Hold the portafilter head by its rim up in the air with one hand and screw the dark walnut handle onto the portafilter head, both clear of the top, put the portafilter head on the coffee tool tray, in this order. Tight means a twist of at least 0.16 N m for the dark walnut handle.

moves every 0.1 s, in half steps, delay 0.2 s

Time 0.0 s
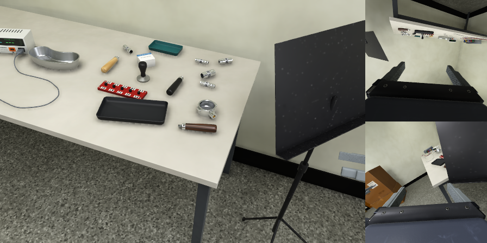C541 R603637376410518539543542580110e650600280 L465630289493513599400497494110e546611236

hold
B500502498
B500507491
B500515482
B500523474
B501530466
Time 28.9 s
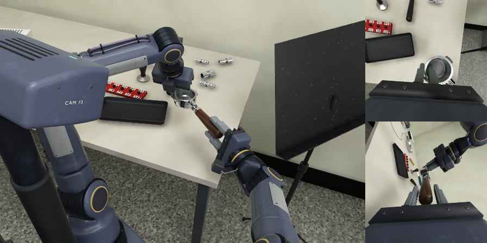C541 R526642413452500588514401507040e538605294 L502644448512593535595500469009e423599399

R499498498542500423500
R497498499537500435500
R499498498525500456500
R499498498519500466500
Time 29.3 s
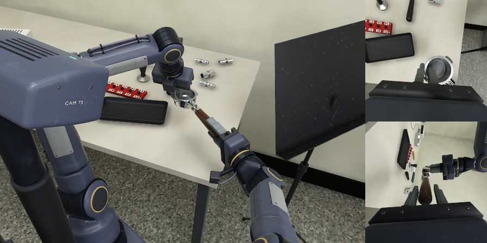C541 R526642413452500588464409480040e538605294 L502644448512593535595500469009e423599399

R499498498518500469500
R499498498518500469500
R499500498520500463500
R499500498531500442500
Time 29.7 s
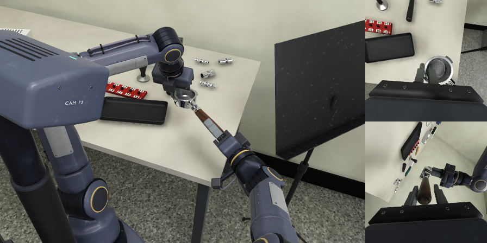C541 R526642413452500588445422470040e538605294 L502644448512593535595500469009e423599399

R498498496546500417500
R496498497552500407500
R497498499554500406500
R500500500553500404500
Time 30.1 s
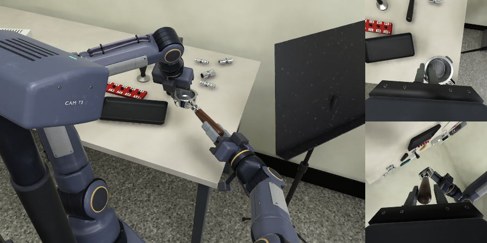C541 R526642413452500588417469454040e538605294 L502644448512593535595500469009e423599399

R501498497547500411460
R498498496531500442500
R499498498515500477500
R499500498503500496500
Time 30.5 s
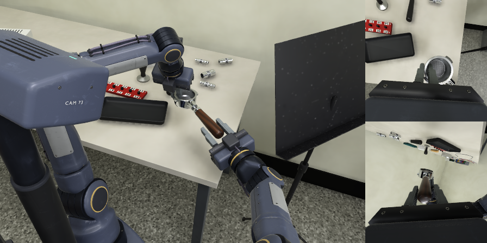C541 R526642413451500587421543456040e538605294 L502644448512593535595500469009e423599399

R499498498496500509500
R499498498476500541500
R497498499459500574500 L499496498499498498500
R497500499453500589500
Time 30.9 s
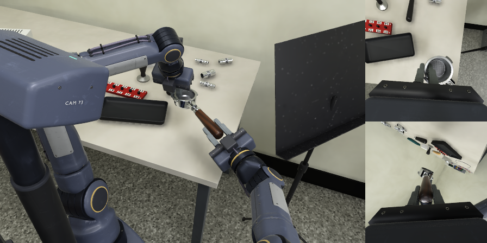C541 R526642413451500587420541456029e538606294 L502644448512593535595500468009e423599399

R497500499450500592500
R498498496448500593500
R496498497449500590500
R496498497450500592500
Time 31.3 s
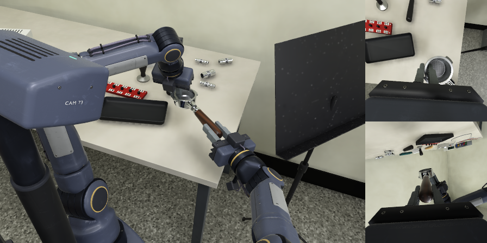C541 R526642413452500588420458456029e538606294 L502644448512593534595500468009e423599399

R497498499451500589500
R497498499451498589500
R496498500452498591500 L499496498
R495498498450500592500
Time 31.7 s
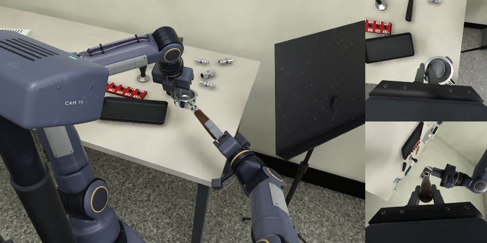C541 R526642413452500588462410480029e538605294 L502644448512593534595499468009e422599399

R495496498450500592500
R495496498450500592500
R496496500450500592500e494496505
R496496500451500589500
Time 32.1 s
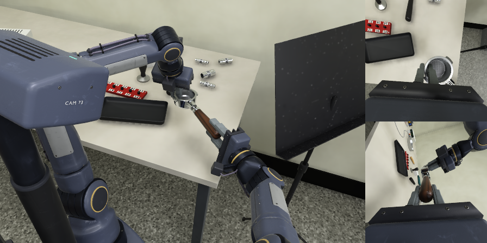C541 R526643413452500588530406517029e538605294 L502644448513593534595499468009e422599399

R496496500452500587500
R497496499464500567500
R497496499477500543500
R497496499484500530500
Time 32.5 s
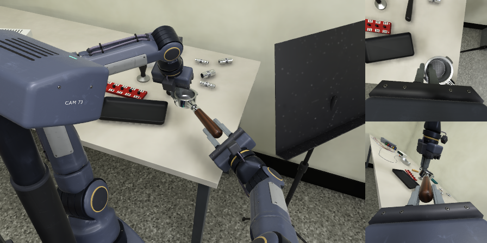C541 R526643413452500587578455543029e537605295 L502643448513593534595498468009e422599399

R497496499484500530500
R497496499484500530500
R496496497483500533500
R496496497471502555500
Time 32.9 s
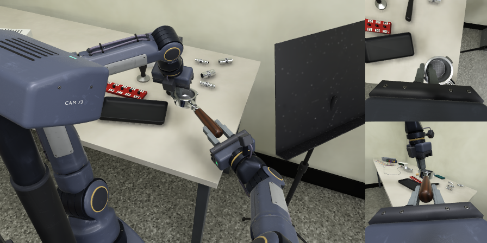C541 R526643413451500587586483548029e538605295 L502643448513593534595498468009e422599399

R497496499458500577500
R498496501451500589500
R497496499452502587500
R497496499464502567500
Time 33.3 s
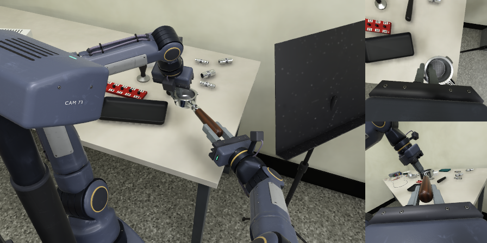C541 R526643413451500587582536546029e537605295 L502643448513593534595498469009e422599399

R497498499479500542500
R500498500483500533500
R499496498484502530500
R499496498486502530500
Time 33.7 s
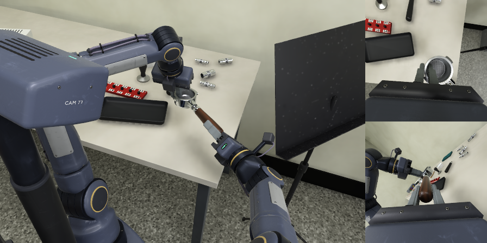C541 R526643413451500587556577531029e537605295 L502644448512593534595499469009e423599399

R497498499481500534500
R500498500470500555500
R499498498458500577511
R499498498451500589500
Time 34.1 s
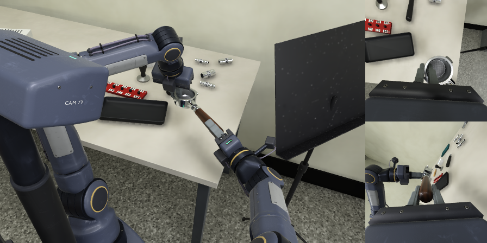C541 R526642413451500587533593518029e537605295 L502644448512593534595499469009e423599399

R497498499454502583500
R499498498470502553500
hold
hold
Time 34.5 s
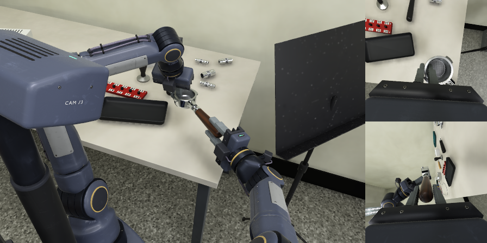C541 R526642413452500588473595485040e537605295 L502644448512593535595500469009e423599399

hold
hold
hold
R497498499523500462500
R497498499546498421500
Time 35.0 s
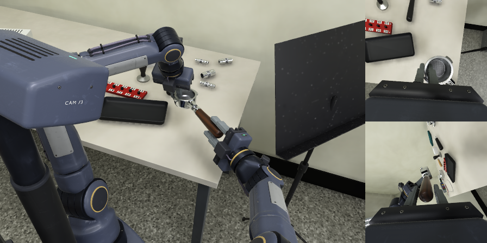C541 R526642413452500588470594483040e537605295 L502644448512593535595500469009e423599399

R499500498551500405500
R501500497551500405500
R498498496554500406500
R499498498552500407500
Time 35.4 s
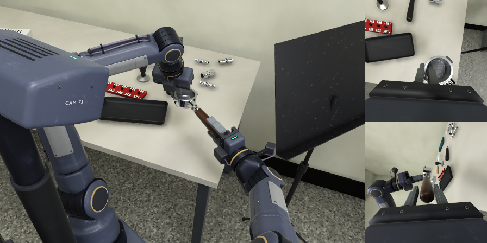C541 R526642413451501587534592518040e537605295 L502644448512593535595500469009e423599399

R499498498553500404500
R499498498552500407500
R499500498552500407500e497498504
R499500498554500406500
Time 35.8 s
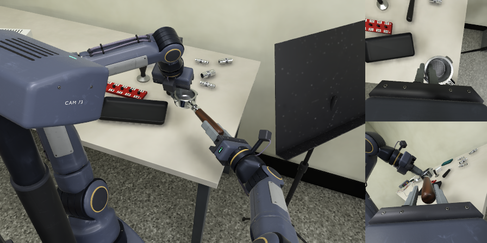C541 R526642413452500588582535545040e538605294 L502644448512593535595500469009e423599399

R499498498553500404500
R499498498553500404500
R498498496552500407500
R499498498553500404500
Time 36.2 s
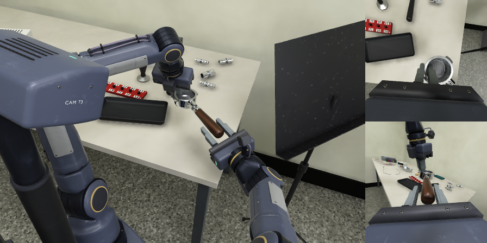C541 R526642413452500588579456543040e537605295 L502644448512593535595500469009e423599399

R499498498552500407500
R499498498553500404500
R499500498552500407500
R499498498553500404500
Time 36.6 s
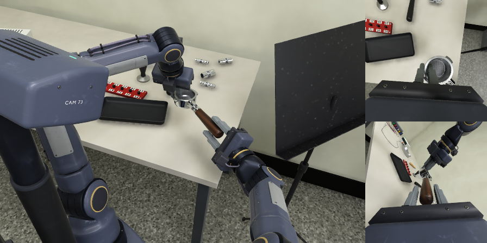C541 R526642413452500588525404514040e538605295 L502644448512593535595500469009e423599399

R499498498552500407500
R496498497552500407500
R497500499551500405500
R499498498553500404500
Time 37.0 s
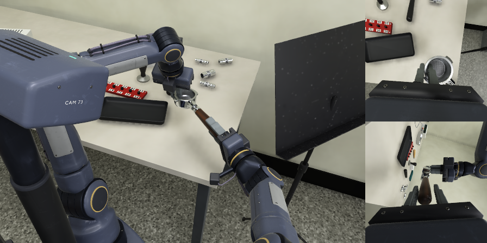C541 R526642413452500588449419471040e538605294 L502644448512593535595500469009e423599399

R499498498551500405500
R499500498552500407500
R499498498553500404500
R499498498552500407500
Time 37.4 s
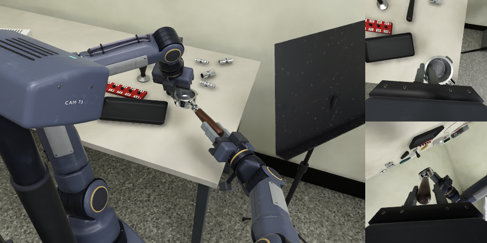C541 R526642413451500587413488452040e539606294 L502644448512593535595500469009e423599399

R498498496553500404500
R498500496549500411460e495498503
R499498498532500444500
R497498499513500478500
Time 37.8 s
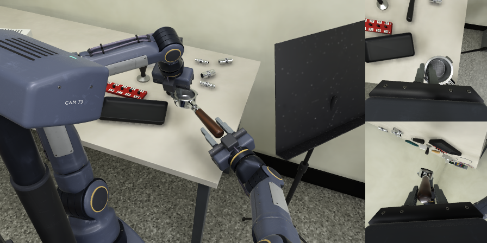C541 R526642413451500587430559461040e538605294 L502644448512593535595500469009e423599399

R499500498503500496500
R498500496496500509500
R499498498477500543500
R499498498458500577500
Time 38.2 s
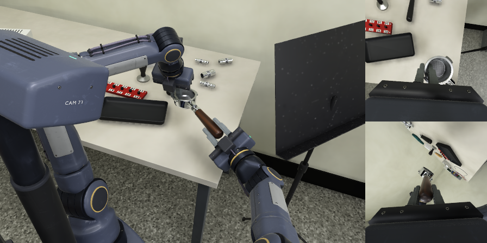C541 R526642413452500588431561462029e538605294 L502644448512593535595500469009e423599399

R497498499448500593500
R497498499448500593500
R496498497448498593500
R496498497447498596500
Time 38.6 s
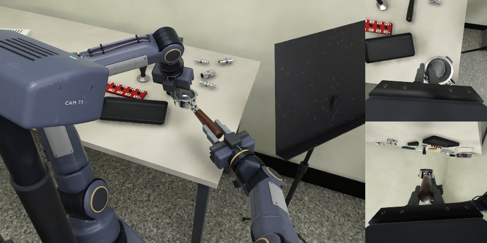C541 R526642413452500588412493452029e538605294 L502644448512593535595500468009e423599399

R496498497449500595500
R495498498448500593500
R496498500449498595500
R496498500451498594500
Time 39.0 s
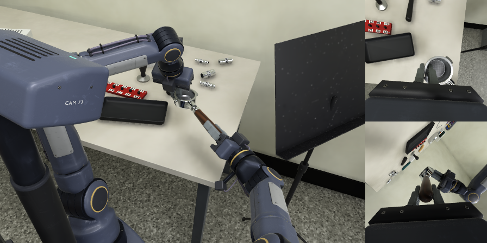C541 R526642413452501588445422471029e538605294 L502644448512593534595499468009e422599399

R495496498449500595500
R495496498449500595500
R495496498451500594500
R496496500449500595500
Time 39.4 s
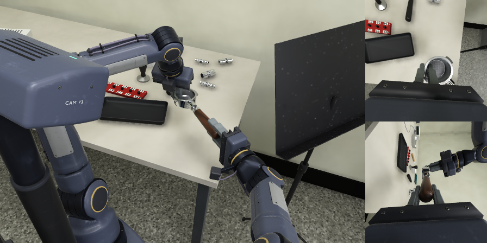C541 R526643413452501588512401507029e538605295 L502643448513593534595499467009e422599398

R496496500449500595500
R496496500449500595500
R497496499448500593500
R497496499447500596500
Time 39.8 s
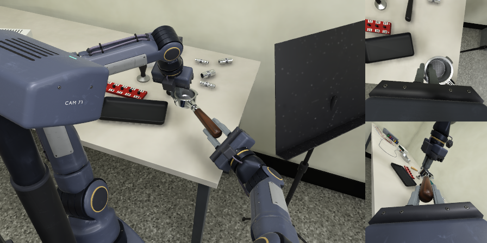C541 R526643413451500587571442540029e538605295 L502643448513593534595498468009e422599398

R497496499449502595500
R497496499449502595500
R497496499448502593500
R497496499448502593500
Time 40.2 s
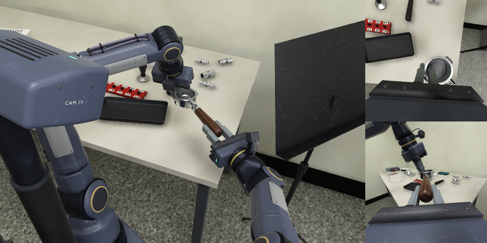C541 R526643413451500587585522548029e538605295 L502643448513593534595498468009e422599399

R497496499447502596500
R500496500448500593500
R500498500448500593500
R499498498447502596511e493496504
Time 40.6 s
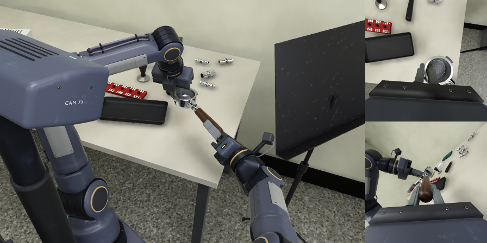C541 R526642413451500587538590521029e538605295 L502644448512593534595499469009e423599399

R499498498447502596500
R499498498452500587500
R500498500470500555500
hold
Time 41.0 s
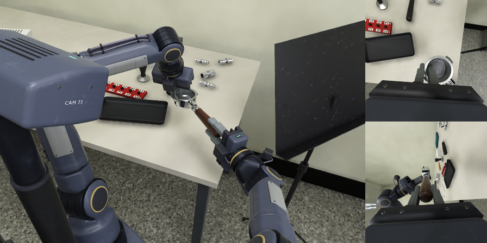C541 R526642413451500587473595485040e537605295 L502644448512593535595500469009e423599399

R499500498
hold
R499498498500500500500
R499498498
hold
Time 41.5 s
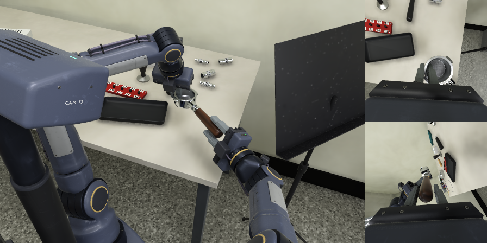C541 R526642413451500587470594483040e537605295 L502644448512593535595500469009e423599399

hold
R499498498522500460500
R499498498545500420500
R498500496552500407500
R498500496553500404500
R499498498552500407500
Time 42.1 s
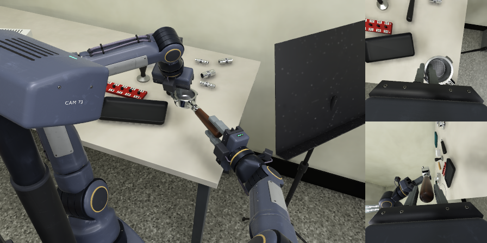C541 R526642413451500587517598509040e537605295 L502644448512593535595500469009e423599399

R497498499554500406500
R497498499554500406500
R499498498553500404500
R501498497552500407500
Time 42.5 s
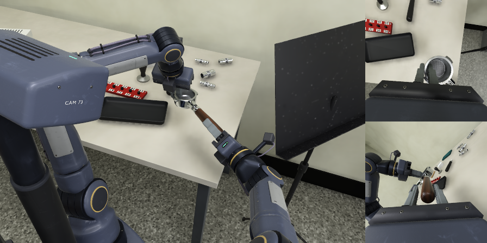C541 R526642413451500587569561538040e538605295 L502644448512593535595500469009e423599399

R499498498553500404500
R499500498552500407500
R499500498552500407500
R499498498552500407500
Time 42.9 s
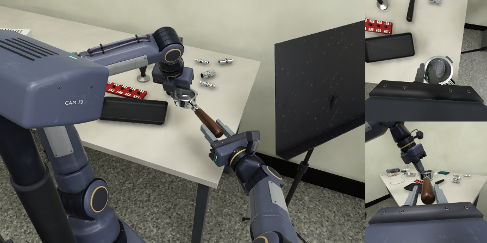C541 R526642413452500587586484548040e538605295 L502644448512593535595500469009e423599399

R498498496552500407500
R498498496553500404500
R499498498553500404500e496498504
R499498498553500404500
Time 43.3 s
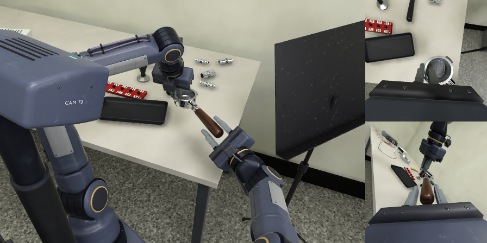C541 R526642413452500588550418528040e538605294 L502644448512593535595500469009e423599399

R497498499552500407500
R499500498553500404500
R499500498553500404500
R499498498552500407500
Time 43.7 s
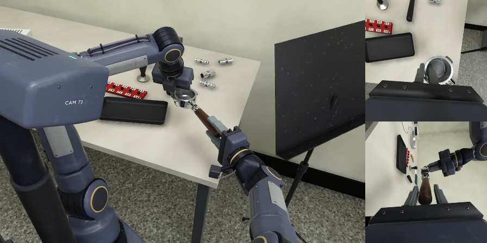C541 R526642413452500588480403489040e538605295 L502644448512593535595500469009e423599399

R499498498553500404500
R499498498551500405500
R499498498553500404500
R499498498553500404500
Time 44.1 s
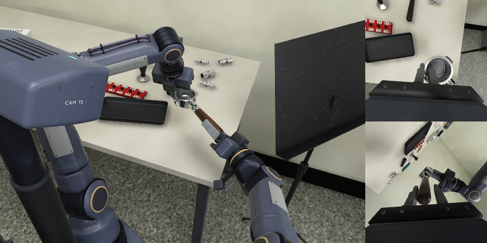C541 R526642413452500588424449458040e538605295 L502644448512593535595500469009e423599399

R499500498552500407500
R498500496552500407500
R498500496548500413460
R497498499532500444500
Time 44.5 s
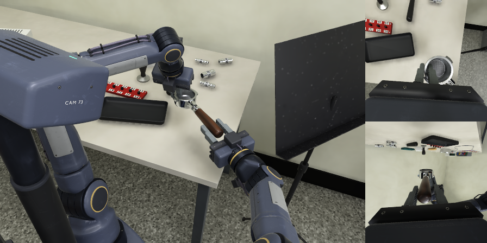C541 R526642413452500588416529454040e538606294 L502644448512593535595500469009e423599399

R497498499512500479500
R499498498
R499498498496500509500
R499498498477500543500
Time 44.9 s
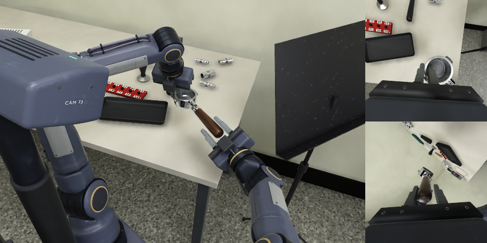C541 R526642413452500588433564463029e539606294 L502644448512593535595500469009e423599399

R499498498458500577500
R498498496450500592500
R496498497447500596500
R497498499449500595500
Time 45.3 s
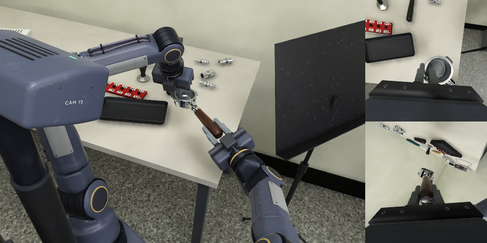C541 R526642413452500588415523453029e538606294 L502644448512593535595500469009e423599399

R497498499448500593500
R497498499449500595500
R496498497451500594500
R496498497449500595500
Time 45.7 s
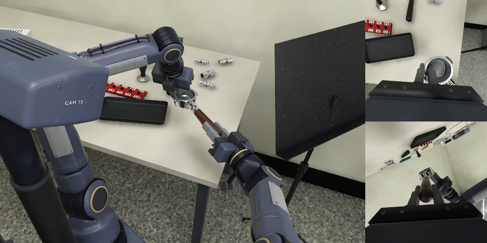C541 R526642413452501588427445460029e538605294 L502644448512593534595499468009e422599399

R497496499449500595500
R496496500449500595500
R496496500447500596500e494498505
R496496500447500596500
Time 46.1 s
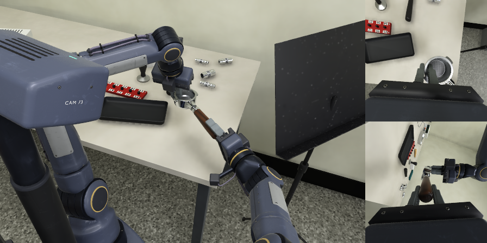C541 R526642413452501588493400497029e538605295 L502644448513593534595499467009e422599398

R496496500449500595500
R496498497450500592500
R496496497450500592500
R497496499447500596500
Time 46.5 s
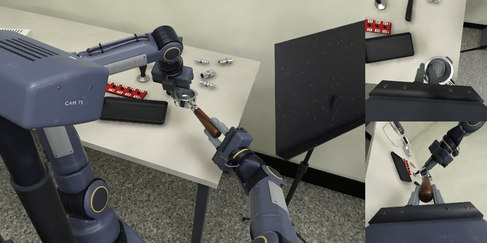C541 R526643414451500587553421530029e538605295 L502643448513593534595498468009e422599398

R497496499447500596500
R497498499447502596500
R497496499447502596500
R497496499448500593500
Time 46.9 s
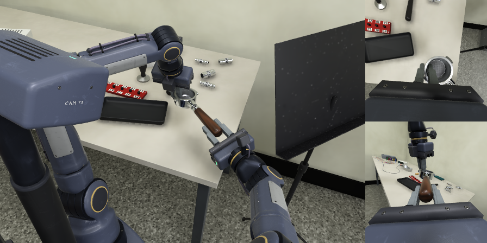C541 R526643414451500587587490549029e538605295 L502643448513593534595498468009e422599399

R497496499448500593500
R497498499448502593500
R499498498447502596500
R499498498447500596500
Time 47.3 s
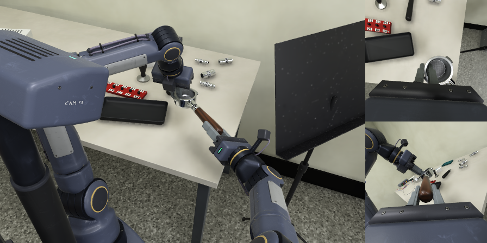C541 R526642414451500587566566537029e537605295 L502644448513593534595498469009e423599399

R500498500448500593511
R499498498448500593500
R499498498451500589500
R499498498470500555500
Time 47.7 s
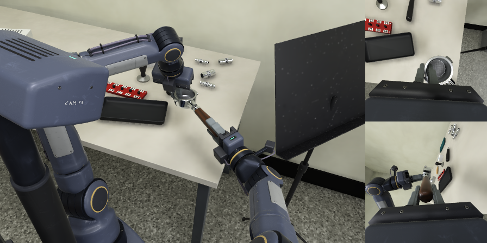C541 R526642414451500587503600502029e537605295 L502644448512593535595499469009e423599399

hold
hold
hold
hold
